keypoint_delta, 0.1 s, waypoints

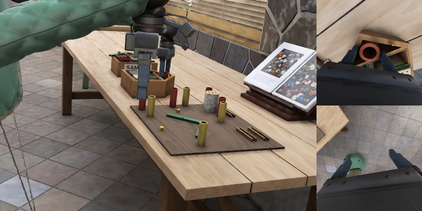R -12 234 869, 0 100 0, -1 0 -100, 110. L 69 438 1909, 0 100 0, -36 0 -93, 66. Camera 1310, 3 30 95, 100 -9 0

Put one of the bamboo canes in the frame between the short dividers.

R499499500500501500500500500 L500485499501500499501501499
